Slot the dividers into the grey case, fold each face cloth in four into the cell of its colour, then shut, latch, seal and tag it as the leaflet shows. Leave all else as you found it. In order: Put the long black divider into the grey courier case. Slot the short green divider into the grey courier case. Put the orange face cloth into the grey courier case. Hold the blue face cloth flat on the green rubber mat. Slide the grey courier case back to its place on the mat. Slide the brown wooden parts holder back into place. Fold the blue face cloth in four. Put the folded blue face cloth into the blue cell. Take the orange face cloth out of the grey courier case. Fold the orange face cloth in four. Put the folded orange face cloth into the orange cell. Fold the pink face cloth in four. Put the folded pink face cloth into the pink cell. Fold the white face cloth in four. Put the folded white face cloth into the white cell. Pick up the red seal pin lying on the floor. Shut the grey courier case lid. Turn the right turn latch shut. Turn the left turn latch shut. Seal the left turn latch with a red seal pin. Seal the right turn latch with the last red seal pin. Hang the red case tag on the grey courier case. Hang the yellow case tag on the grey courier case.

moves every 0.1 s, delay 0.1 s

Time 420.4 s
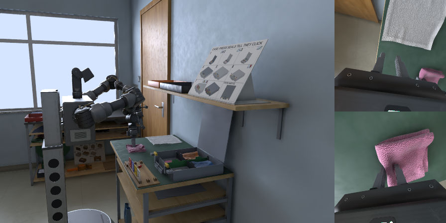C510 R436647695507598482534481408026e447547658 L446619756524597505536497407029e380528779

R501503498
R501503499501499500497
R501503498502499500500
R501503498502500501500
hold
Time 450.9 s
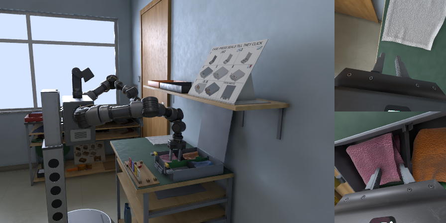C510 R513644622489599495592512537050e477552588 L446619756524597505536497407029e380527779

R501500496
R502501494
R502501494
R502501494
R501500495
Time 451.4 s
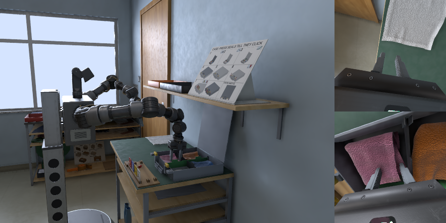C510 R514644620489599495592512537050e477552587 L446619756524597505536497407029e380527779

R501500494
R502501494
R502501494
R502501495
R501501496
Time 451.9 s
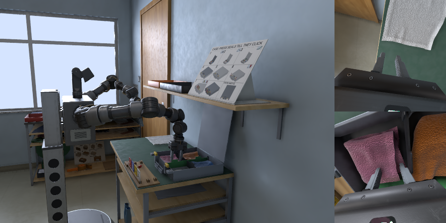C510 R515644617489599495592512537050e477552585 L446619756524597505536497407029e380527779

R501501496
hold
hold
hold
R500498499
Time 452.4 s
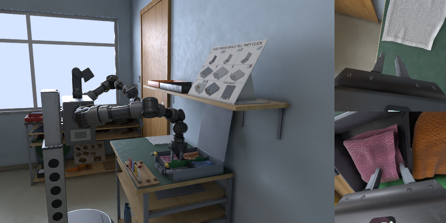C510 R515644616489599495592512537050e477552585 L446619756524597505536497407029e380527779

R500494499501500499500
R498489499502500496500
R497485500503500493500
R494483502504501490500
R492484503505501488500
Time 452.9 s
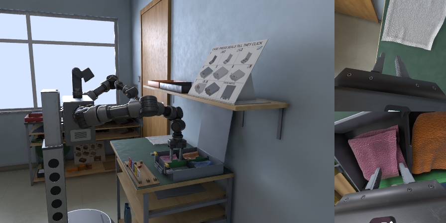C510 R514639616496600498593505537050e475549579 L446619756524597505536497407029e380527779

R489485505505502488500
R487484506504505488500
R485483507503508490500
R483482508503511492500
R482483508502514494500
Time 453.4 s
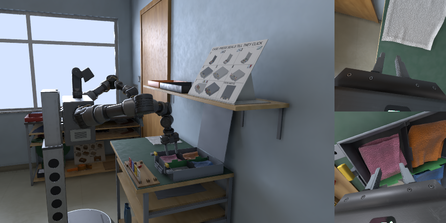C510 R508631618517599505594483528050e471544564 L446619756524597505536497407029e380527779

R482483508501514494500
R483484508501513495500
R485486507501511496500e496482508
R489490504500508497500e496482509
R493493503500505498500e497487508
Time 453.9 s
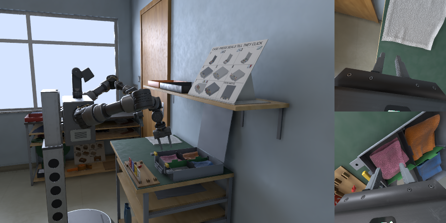C510 R499623622527596502596473506050e469538564 L446619756524597505536497407029e380528779

R497497502500503500500e499494504
hold
hold
hold
hold
R498499502500502500497 L500500500500501501505
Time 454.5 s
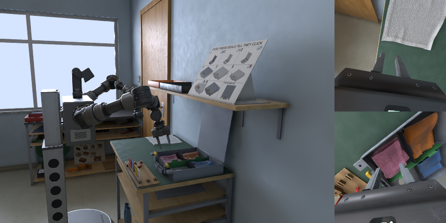C510 R498622623527596501596473502050e468535566 L446619756524597505536497407029e380528779

R496499505501504501500 L500501500500502501500
R493498510501508502500 L499502500499504502500
R490496514502512503497 L499503500498505503500
R487495518502516504500e501489522 L499503500498507503500
R486494521502517505497e499484526 L499504500497508504500e501509504
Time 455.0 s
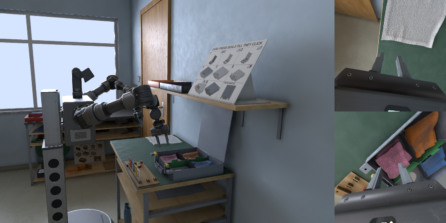C510 R495621627524597499596476488044e469532573 L446620756520598502530496405034e380528779

R485494522502518505500e499486526 L498504500497508504500e502511505
R485495522503519505497e500492523 L498505500497509504500
R485494522503518505500 L499504499498509504500
R485494521503518505497 L499504499498508504500
R485494521503518505500e498493520 L498503499498508504500
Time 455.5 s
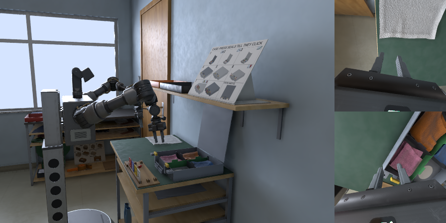C510 R488618637516599497590484460038e469528583 L445622756514599496516493402034e381532780

R485495522502519505500e496490521 L498504500497509504500
R485494522502518504500e496492520 L498504500497509504500
R485494522503518504500e498497516 L499504501497508504500
R485494522503518505500 L499503500498508504500
R486495522503519505500 L499503499498508504500
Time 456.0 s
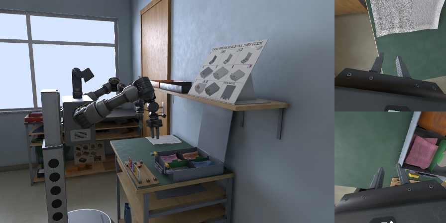C510 R479615650506600498571494429035e467525594 L444624756505599489501489401034e385533779

R488496521503519504500 L499504500499508503500
R490499519502518503500 L499504501499508502500
R493502517502518503500 L500503502501508500500e504506500
R496503516502519502500 L501502501502508499500
R498504515502519501500 L501502502502508499500
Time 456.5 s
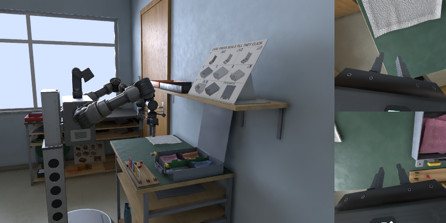C510 R474614660499600501543501410035e468527601 L444626756500599488486488402034e387535777

R498505514502519501500 L501502502502508498500
R497505514502519501500 L501503502502507498500
R497505514502519501500 L501503502503507498500
R498504515502519500500 L502502502503507498500
R499504515502519500500 L502502501502508498500
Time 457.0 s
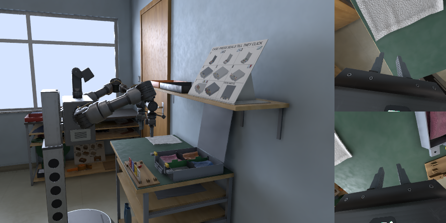C510 R473616668499600505510505401035e470532605 L445628757501600492473493404034e388534777

R498505514502519501500 L501502501502508499500e501502500
R497505515502519501500 L501502502502508499500
R498505515501519501500e499504511 L502502502502507498500e500505503
R498505514501519501500 L502503502502507498500
R498504514502519501500 L501503502503507498500
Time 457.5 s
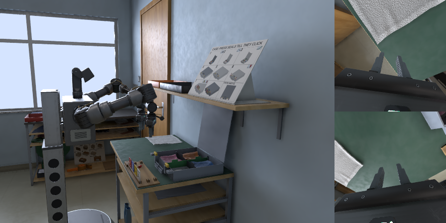C510 R472619675499600507478507403035e470535610 L446628758503600495461497408034e388535777

R498504515502519501500 L501502502503508499500
R498504514502519501500 L501502501502508499500
R497505514502518501500 L501503502502507498500
R498505515502518500500 L501503502502507498500
R498505515502519500500e497501512 L501502502502508498500
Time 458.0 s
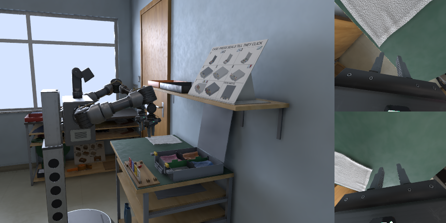C510 R471621683501599511444509418035e470539616 L446630759506600499448502415034e388536777

R498505514502519501500e495496513 L502502501502508498500
R498504514502519501500e495497512 L502502502502507499500
R498504514502519501500e497504513 L501502502503507499500e500505502
R498504515502519501500 L501503502503508498500
R499506516501518501500 L502503502502508498500e499507504
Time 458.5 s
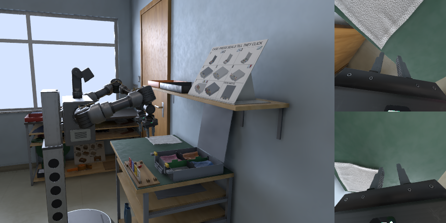C510 R470624690504599513419511442035e468540623 L447631760508600502436507423034e388537778

R499507517501516501500 L503504502501509499500
R502512521500512501500 L505507504501512500500
R506518526499507501500 L507510506500515502500
R508523531498502501500 L510512508499516503500
R509524533498500501500 L510513509499517503500e509514498
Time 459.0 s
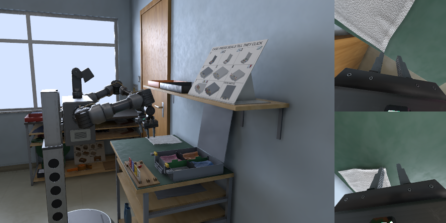C510 R470629700504599512408509461035e465545632 L449634762509600502423509436034e389539778

R508522530498500501500 L509512508499516502500e509517499
R506518525499500501500 L507510507499514502500e508514498
R504513518 L505507505499510502500
R504507511500500500500 L503504502500506501500
R502503505 L501501500500503500500
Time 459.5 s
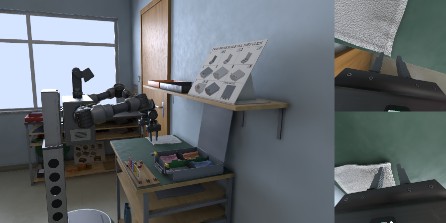C510 R474639714502600509408505461035e457554650 L453640766505600498409503458034e394546776

L500500500500501500500
hold
hold
hold
R500501500 L500500500
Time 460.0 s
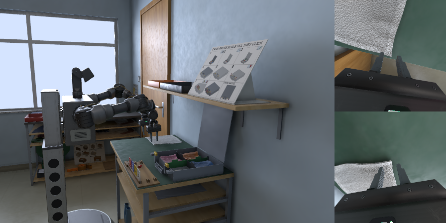C510 R474640716502600509408506461035e455555652 L454641766504600498408503460034e394546776

R501502500499500500500 L500501500
R501504500 L501504500501500499500
R502506500499500499500 L502506500
R503508500499500498500 L502507500501500499500
R503508501 L502508501502500499500
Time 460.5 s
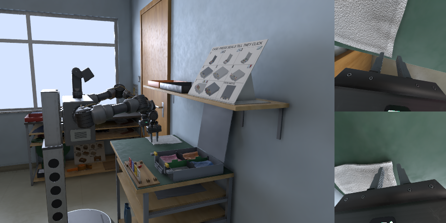C510 R475642716503600508408505461035e454556653 L454642766505600499408504460034e395547776

R502507501499500499500 L501508501
R502507501498500499500 L501507500501500499500
R501505500 L502504500
R500503500 L501502500
hold
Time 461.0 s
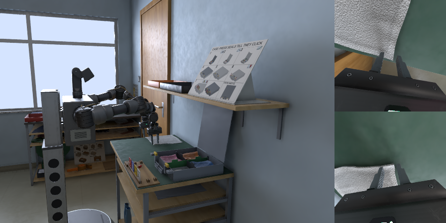C510 R476646716505600505408506461035e452559656 L455646767507600501408506460034e395549775

hold
L500500500
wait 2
R501500500
R501501500 L500502500
R500503500 L500503500
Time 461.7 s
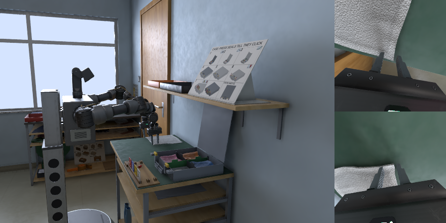C510 R476646716505600506408507461035e452560656 L455646767507600501408507460034e396550776

R500503500 L500503500
R500503500 L501503499
R500503500 L500503499
R500503500 L500503500
R500503500 L500503500
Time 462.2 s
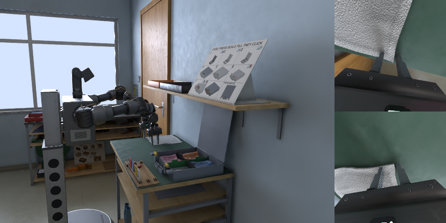C510 R476648716505600505408506461035e452561657 L455648766507600501408507461034e396551775

R500503500
L500502500
hold
hold
R500502500500500500497 L500502500500500500497
R501502500500500500496 L500502500500500500496
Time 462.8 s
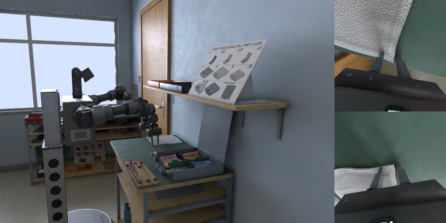C510 R476648716505600506408507461033e452561657 L455648766507600501408507460034e396551775

R501502501 L501502501
R501502501500500501497 L501502501500500501497
R502503501
R501503501500500500497 L501502501500500501497
L502503501
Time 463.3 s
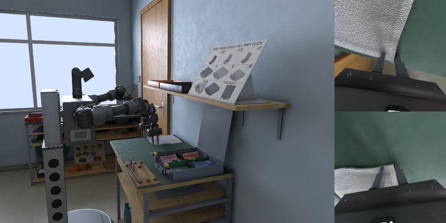C510 R477648717505600506408507461026e451561657 L456648767507600502408507460025e396551775

R501503500500500501497 L501503501500500500497
L502503501
R501503501499500501497 L501503501500500501497
R502504501 L502504501
R501503501500500501497 L502503501499500501497
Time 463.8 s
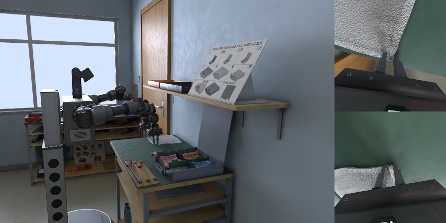C510 R477648717505600505408506461019e451562658 L456648767507600502408507460020e397551775

R502504501
R501504501500500501497 L502504501500500500497
hold
R501503500499500501497 L502503501500500501497
hold
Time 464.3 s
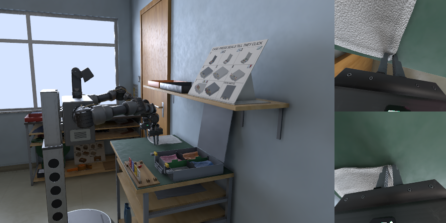C510 R478648717504600506408506461011e450562659 L457648767506600501408506461011e398551774

R501504500500500501497 L502503501500500501497
R501504501
R501504501 L502503501
hold
R502504501 L503504502
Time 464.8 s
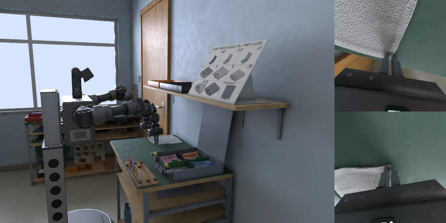C510 R478648717504600506408506461006e450563659 L457648767505600501408506460009e398552773

hold
hold
R502503501499500500497
hold
hold
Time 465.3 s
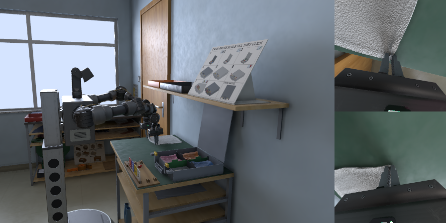C510 R479648717504600505408506461004e449563660 L458648767505600501408505460009e399552773

hold
hold
R502504501500500501508
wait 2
R500502499 L502502501
R498499498501500499500 L500499499499500499500
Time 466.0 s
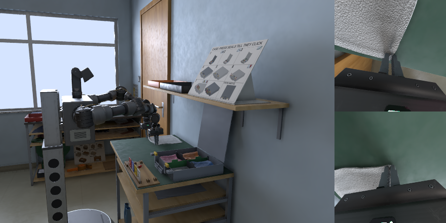C510 R479648717503600505408505461005e448563660 L458648767505600501408505460009e399552773

R495495494 L496495495499500498500
R491490489502499499500 L492490491499501497500
R487488485502499499500 L488488487500501497497
R486488482502500499500 L485488483499500497500
R485491480502500499500 L485491480
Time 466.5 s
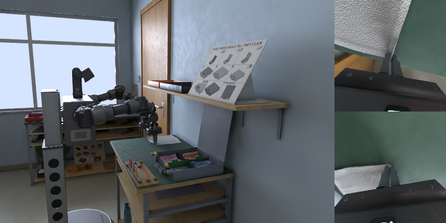C510 R475645713506600508409508460005e457558651 L455645764509600500408508461007e394549777

R485494479502500500500 L485495480499500498500
R485496478502500500500 L485496478499500498500
R485496477502500500500 L484496477498500498500
R484496477502500500500 L484496478
R484497477502500500500 L484496478499500499500
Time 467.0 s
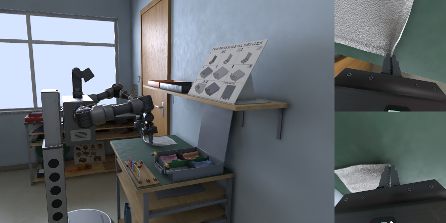C510 R468641702507599512409511461005e466554636 L447641753513599498409511461002e389546781

R484497477e509495478 L483497478499500499500
R484497477501500501500e508495479 L483497478
R483496478501500501500e507494480 L482496479499500500500
R482496479501500501500 L482495479498500500500
R482496479500499502500 L482496479
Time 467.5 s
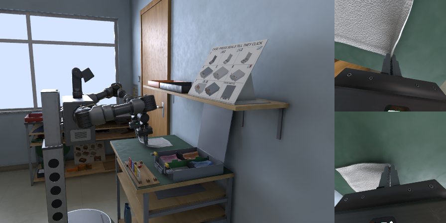C510 R459639690507599515409512461005e471552625 L438639742514599497409512461002e387544781

R482496479500499502500 L481496479499500501500
R482496479500500502500 L481496479e503492495
R481496479501500502500 L481496479499501501500e503492495
R481495480500500502500 L480495480499500502500
R480494482500500502500 L479494482498500502500
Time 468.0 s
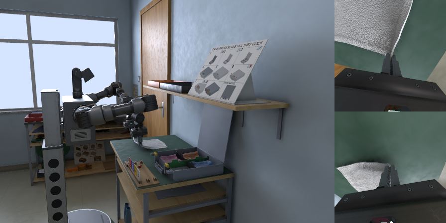C510 R450637680504599516408510461005e473551617 L429637731513599495409510461002e388541780

R479492484499500503500 L478492484498500502500
R477491486499500503500 L477490486498500503500
R476490488498499503500 L477489487499501504500
R476489488498499504500 L476489488499501504500
R477487489498500505500 L477487489498500505500
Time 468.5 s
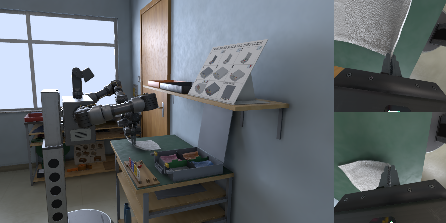C510 R438633671499599515408505460005e473546614 L416632722508599492408504461002e388536778

R478485490498500506500 L478486491497500506500e492486499
R481484492497499507500 L481485492497500506500
R484486493497499507500 L484486493497500506500
R489489495498500505500 L489489495498500505500
R494493497499500503500 L494493497499501504500
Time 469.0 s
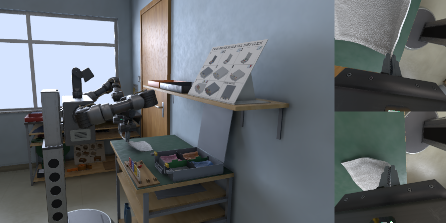C510 R428626666490599511409495460005e472543612 L407626718500599488408495461002e384531778

R497497499499500502500 L497496499
hold
hold
hold
hold
hold
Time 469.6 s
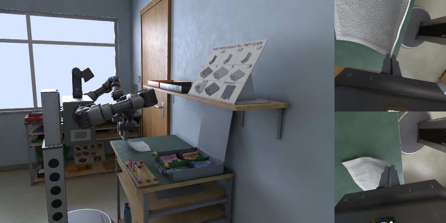C510 R427624666487599509409492460005e472542612 L405624717497599487408492462002e383530778

R502499501500500501500 L502500500499500501500
R504499502499500502500e500497497 L505500501499500502500
R508498503498500503500 L510499503499500503500
R512497504497500503500 L514498505499500505500
R515497505497499504500 L519497506499500506500
R517497506497499505500 L521497507499500506500
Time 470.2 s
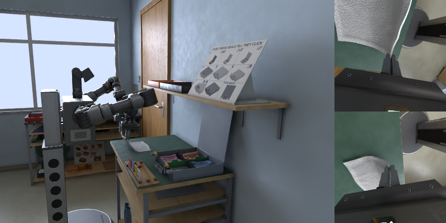C510 R430623667483598506409487460005e472541610 L410623719491598485409486462002e385531777

R519499507497500505500 L522500507498500505500
R520502507497500504500 L522502507498500505500
R519506507497500504500 L521506508499500504500
R519508507498500503500e498500507 L521509508499500504500
R520510507499500503500e497495506 L520511507499500503500
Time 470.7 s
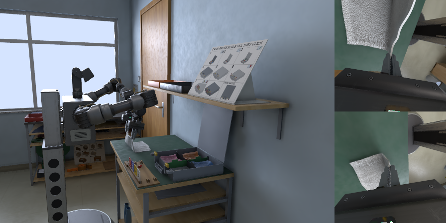C510 R439624670475597501411478460005e473543611 L420624722483597483410477462002e389533775

R521511508499500503500 L520511507499500503500
R521512508499500502500 L520511508499500502500
R520512507499500502500 L520512508499500502500
R520512507499500502500 L520513508499500502500
R519514507 L519514507
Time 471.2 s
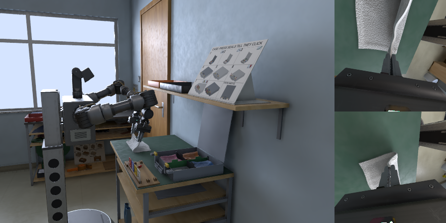C510 R451630675470595499412472461005e472545616 L432630727477595480412471463002e398539769

R519515507 L519515507500500501500
R518515508500500500500 L518516507
R518516507 L518517508
R517517507 L518516507
R516515506 L516515506
